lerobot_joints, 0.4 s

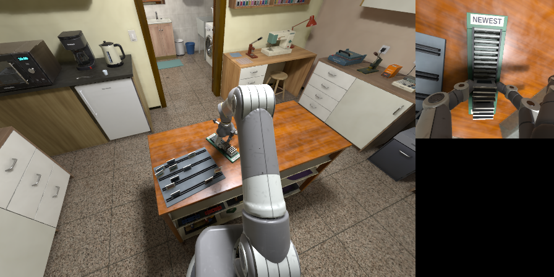R joints -1 47 -1 87 -16 52 43, 690 -6 63, 3 -4 -100, 58 -81 5, 44, tips 0 -34 176, 30 126 156, 0 33 178, -30 126 156. Torso joints 762. Camera 20 151 832, 68 -5 -73, -7 -100 0
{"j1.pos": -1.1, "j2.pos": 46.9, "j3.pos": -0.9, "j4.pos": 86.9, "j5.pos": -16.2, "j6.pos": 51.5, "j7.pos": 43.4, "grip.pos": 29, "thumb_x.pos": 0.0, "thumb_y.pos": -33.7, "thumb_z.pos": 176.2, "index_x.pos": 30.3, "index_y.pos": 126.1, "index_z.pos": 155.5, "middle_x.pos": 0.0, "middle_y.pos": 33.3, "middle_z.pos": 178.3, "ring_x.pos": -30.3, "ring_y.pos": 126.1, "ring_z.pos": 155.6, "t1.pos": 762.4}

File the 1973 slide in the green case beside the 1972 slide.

{"j1.pos": -1.3, "j2.pos": 45.4, "j3.pos": -1.0, "j4.pos": 87.3, "j5.pos": -16.5, "j6.pos": 52.9, "j7.pos": 43.0, "grip.pos": 33, "thumb_x.pos": 0.0, "thumb_y.pos": -37.5, "thumb_z.pos": 176.2, "index_x.pos": 30.3, "index_y.pos": 125.6, "index_z.pos": 156.0, "middle_x.pos": 0.0, "middle_y.pos": 36.9, "middle_z.pos": 178.5, "ring_x.pos": -30.3, "ring_y.pos": 125.6, "ring_z.pos": 156.0, "t1.pos": 762.5}
